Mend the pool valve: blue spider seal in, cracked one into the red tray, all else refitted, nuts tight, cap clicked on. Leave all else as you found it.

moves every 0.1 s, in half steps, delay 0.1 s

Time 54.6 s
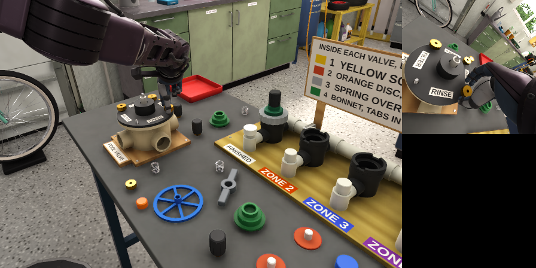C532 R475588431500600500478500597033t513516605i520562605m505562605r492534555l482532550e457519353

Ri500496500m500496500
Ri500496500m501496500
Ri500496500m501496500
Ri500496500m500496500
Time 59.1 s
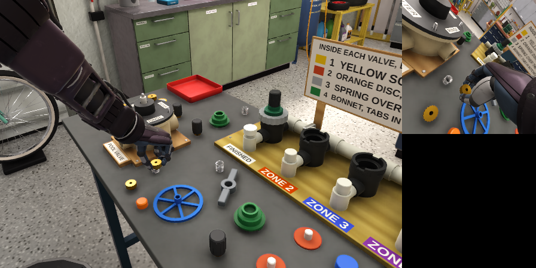C532 R470604388500600500576500565017t513523604i520553605m505552605r491536547l482535542e449510328

R499534498
R500520500
R498510501
hold
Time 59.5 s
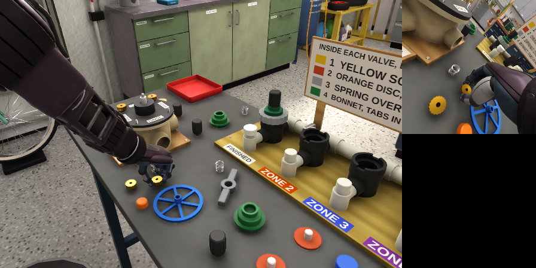C532 R470613387500600500577500564017t513523604i520553605m505552605r491536547l482535542e448516330

hold
Rt500507498i499496499m500497499
Rt500502500i500499500m500499500
Rt500499500i500501500m500501500
R499498503t500497500i500503500m500504500
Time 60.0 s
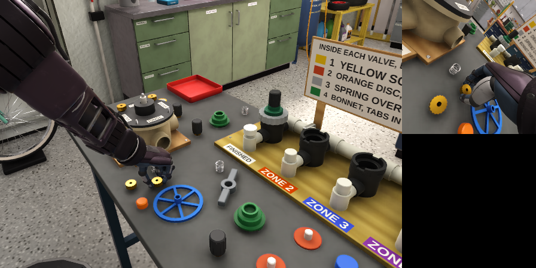C532 R470613386500600500577500564018t513522604i520553606m505553605r491536547l482535542e448517330

R499484503t500495500i500507500m500507500
R499466503500498500500t500491500i500511500m500511500r500498502l500499501
R498440516500490500500t500495500i500508500m500508500r500498505l500498504
R495422532500482500500t500498500r500499504l500499503
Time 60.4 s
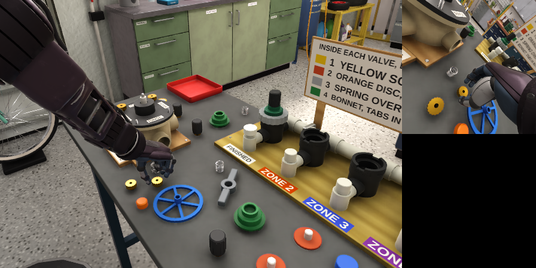C532 R470609387500600500576500565033t512515604i520562606m505561605r491535548l482534543e448514329

R491414556500476500500m501501500r500500503l501499505
R487414572500474500500r500500502
R486420585500472500500l501500503
R488428591500472500500r500500502
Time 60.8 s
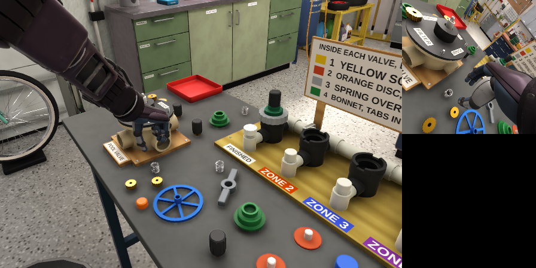C532 R468591399500600500564500577036t512515604i520564606m505564605r491534552l482533548e451505329

R485436598500474500500l500500502
R485442602500474500500r500500502
R483450606500472500500
R482456609500472500500
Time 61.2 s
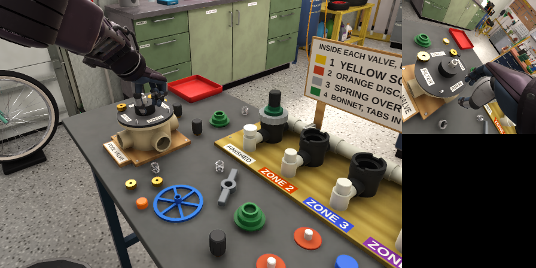C532 R466578419500600500548500588036t512515604i520564606m506564605r491534554l482533550e454507335

R482470612500472500500r500500501
R483486611500474500500e517534589
R485516595500476500500
R488542574502478499500
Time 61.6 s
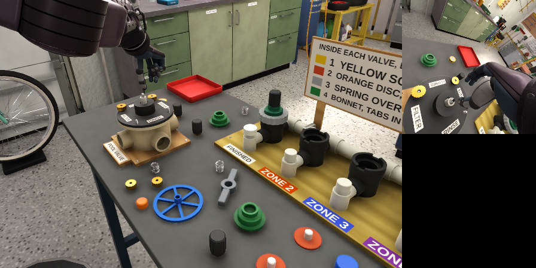C532 R462574441500600500530500595036t512515604i520564606m506564605r491534555l482533550e458515351

R491560541502484499500
R495564515502490499500
R497552502
R497532499t500505500i500494500m500495500
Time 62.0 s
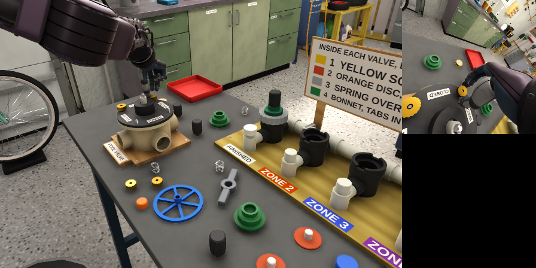C532 R461586449500600500520500598036t512515604i520564606m506564605r491534555l482533550e457522362

R497514499
Ri500494500m500495500
Rt500504500i500494500m500495500
Ri500494500m500495500
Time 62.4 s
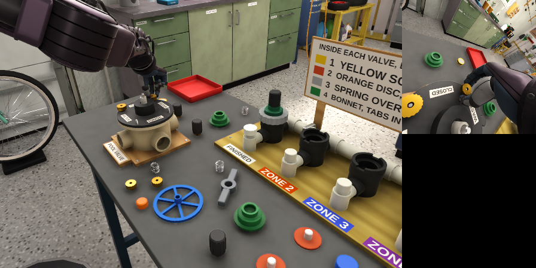C532 R461589449500600500520500598026t513519604i520558606m506559605r491534555l482533550e456524362

Rt500503500i500494500m500495500
Rt500504500i500498499m500494499
Rt500504500i500499499m500499499
Rt500501500i500496499m500499499
Rt501513496i499489497m499493497r500500499l500500499
Rt503525490i497483494m499486494r500500497l501500498
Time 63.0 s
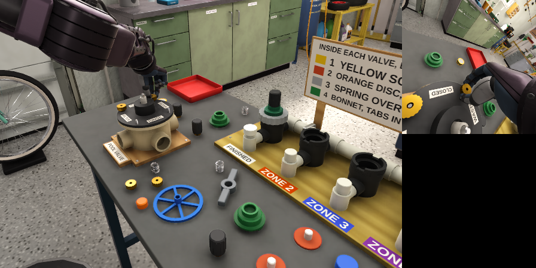C532 R461588449500600500520500598019t513523605i520555606m506555605r491534555l482533550e456524362

R497500499500494500500t504532485i496480492m499482492
R497500499498468501500l501500498e513476509
R498500497497440499500t504531485i497480492r500500498l501500498
R499500498499426498500r500500498
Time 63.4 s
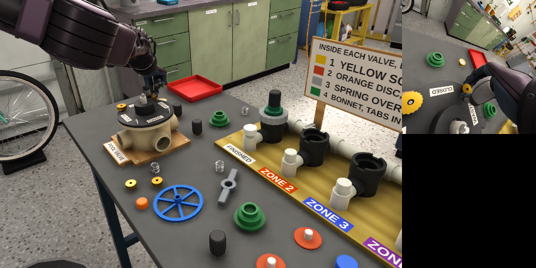C532 R461589449500600500512500599015t513525604i519553605m506553605r492534553l482533548e457523363

R499500498500422500500r500500498l500500498
R499500498500416500500
R497500499500410500500m498483492r500500498l500500498
R496500498501398502500
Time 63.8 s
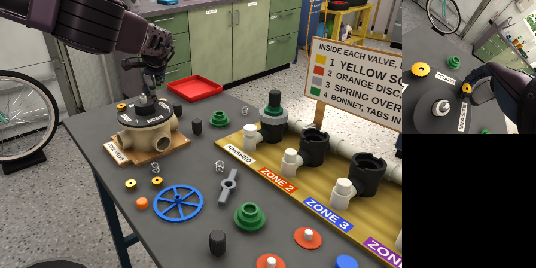C532 R461589449500600500459501591015t513525604i521553606m507553605r492534551l482533546e458521370

R496498498501410502500t502518493i497489496m498490496e490502580
R496498498500448500500t501502500i500499500m499499500r500500501l500500501
R499500498499500498500t501499500i500503500m500502500
R499500498499552498500t501497500i500505500m501504500
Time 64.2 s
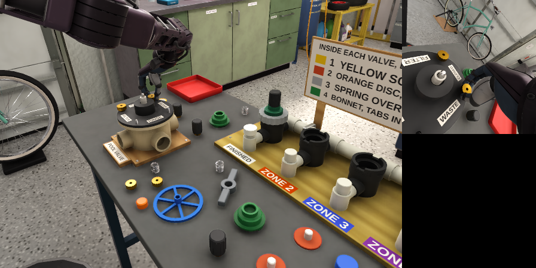C532 R461588449499600500416499554016t512524604i521553606m506553605r492534550l482533545e456522383

R497500499500566500500t501492500i500510500m501509500r500500501l500500501
R492498503502542499500t501489500i500512499m499511499r500500502l500500501
R493498507502516499500t500493500i499508499l500500501
Rt499498500i499502500m499502500r500500502l500500501
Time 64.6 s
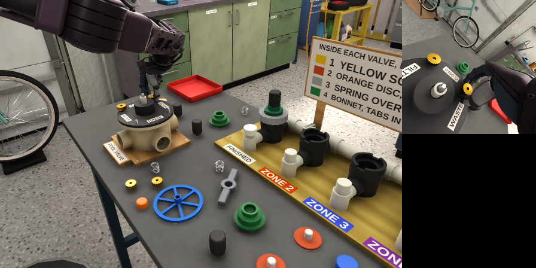C532 R461589449500600500438500578032t513517604i522562606m507562605r492533551l482533547e457521375

R497500502500500500500i499499500r500500502l500500501
Rl501500501
Rm499499500r500500502l501500501
R498498501l500500501
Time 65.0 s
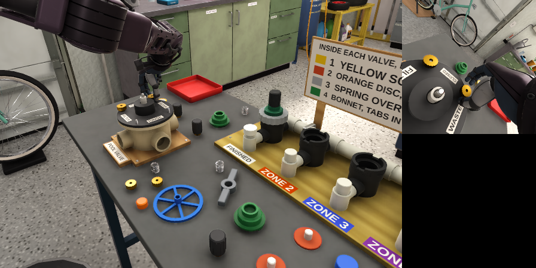C532 R461589450500600500439500579037t513515604i520564605m506564605r492533554l482533548e457521374

R498498518l500500502
R498498537
R489500543
R479498537e496498531
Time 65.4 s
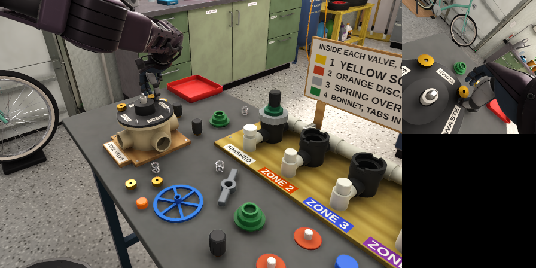C532 R461589453500600500439500579039t513513604i520564605m505564605r492533555l482533550e457522378

R466498522t502505500
R461498506t503506500
R467498486t505505500
R478500469
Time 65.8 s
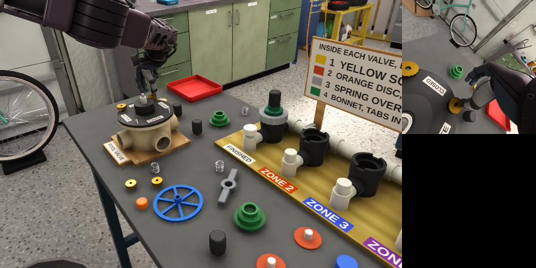C532 R456589458500600500439500579036t509515604i520564605m505564605r492533555l482533550e456522381

R496500464t505499500
R514500467t503497501
R529500479t501495501
R534500494t498494501
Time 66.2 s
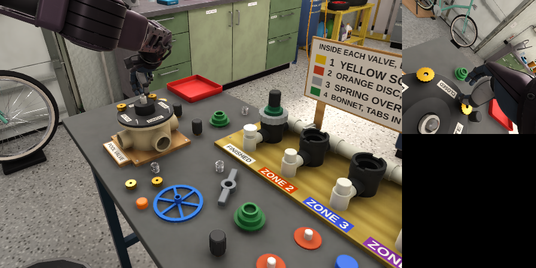C532 R454588452500600500439500579031t517521604i520564605m505564605r492533555l482533550e457521375

R528500513t496494501
R520498530t493496500
R501498538t493499500
R482498538t494504499
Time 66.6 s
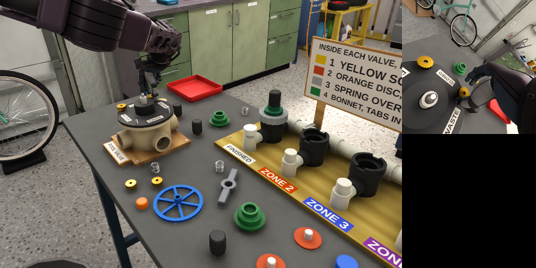C532 R460588453500600500439500579042t517510605i520564605m505564605r492533555l482533550e457522378

R467500523t497506499
R459498507t500507499
R467498486t502505500
R479498471t504503500e510488467
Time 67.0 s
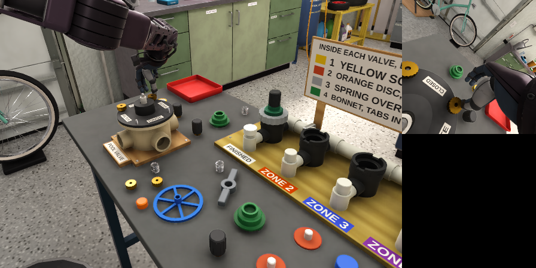C532 R456588458500600500439500579038t508514604i520564605m505564605r492533555l482533550e456522381

R498500463t505501501e510490467
R515500464t505497501
R529502474t503493501
R537502491t499490501
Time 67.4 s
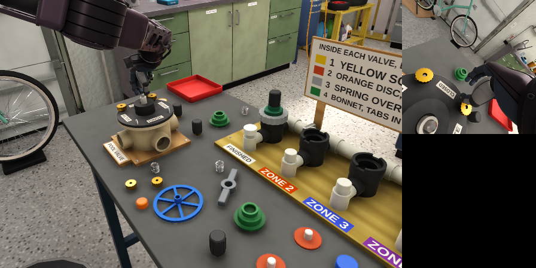C532 R454588453500600500439500579027t515524603i520564605m505564605r492533555l482533550e458521376

R532500513t496490501
R519498533t494493501
R500500540t493498500
R482498538
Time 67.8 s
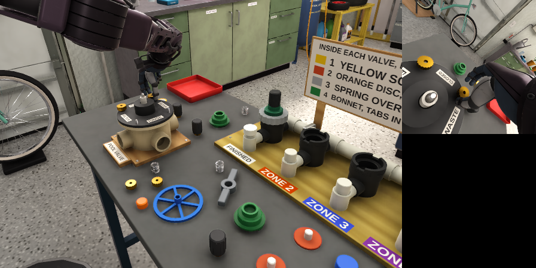C532 R460588453500600500439500579041t516510605i520564605m505564605r492533555l482533550e457521378

R469498522t497506500
R461498506t500507500
R464498485t503508500
R476498470t506505500
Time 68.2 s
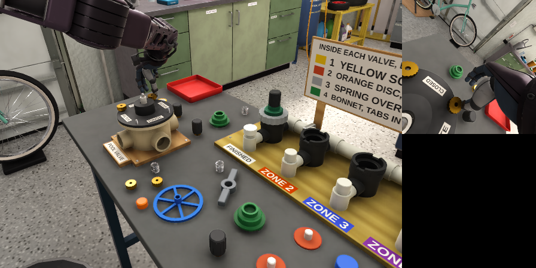C532 R456588458500600500439500579039t506512604i520564605m505564605r492533555l482533550e456522381

R498500463t507501500
R517502463t506497501
R531500475t503494501
R538498489t499493501
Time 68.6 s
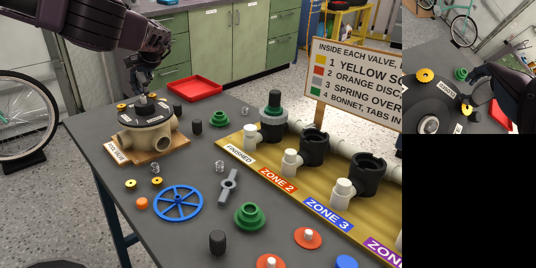C532 R454588452500600500439500579030t516521604i520564605m505564605r492533555l482533550e457521375

R526498500
Rt497498500
Rt498500500
Rt498501500
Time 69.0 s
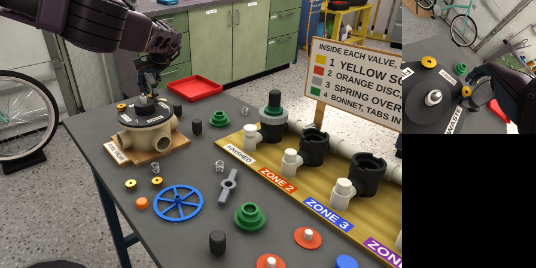C532 R460588451500600500439500579037t515514605i520564605m505564605r492533555l482533550e457521375

hold
R500498507
R502500522e498496527
R498500534
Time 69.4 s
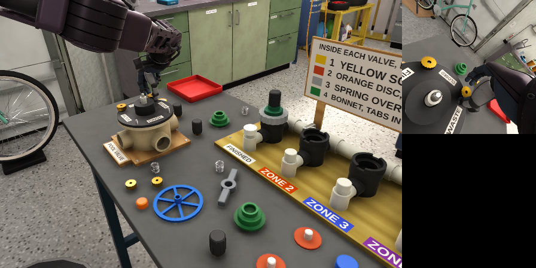C532 R460588451500600500439500579037t513514605i520564605m505564605r492533555l482533550e457521375

R486500538
R474500529t501504499
R463498512
R463498495
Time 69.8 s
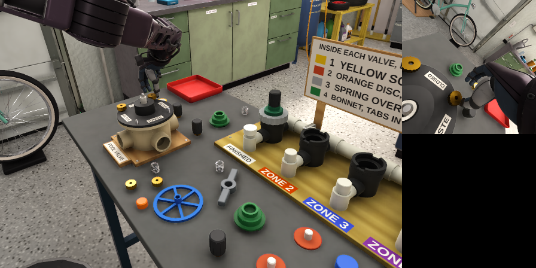C532 R459588458500600500439500579037t511514605i520564605m505564605r492533555l482533550e456521382

R473498477t502500500
R489500469
R509500466
R522500471t500497501
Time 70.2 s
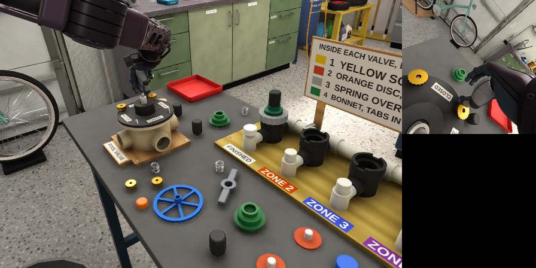C532 R453588455500600500439500579033t514518604i520564605m505564605r492533555l482533550e457521377

R532500487t498495501
R532500505
R523500525t496498500
R507500536
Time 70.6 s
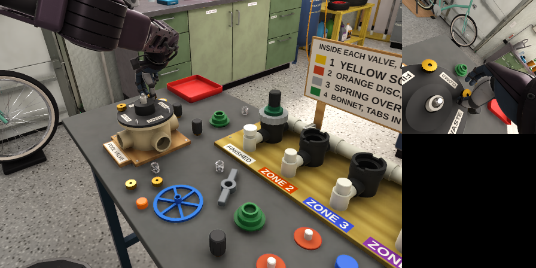C532 R459588451500600500439500579038t515513605i520564605m505564605r492533555l482533550e457521376

R488498536t497502499
R472498527t499504499
R464498514t501504500
R463498495t503503500
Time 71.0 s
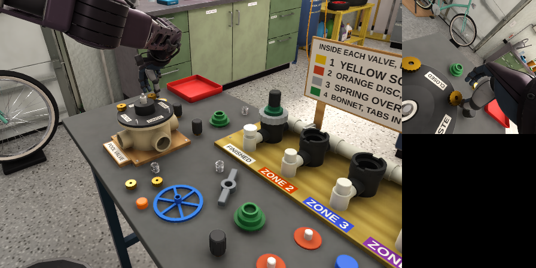C532 R459588458500600500439500579038t509513604i520564605m505564605r492533555l482533550e456522382

R473500477
R489500464t503500500e510490467
R508500464t502498501
R527500468t501496501
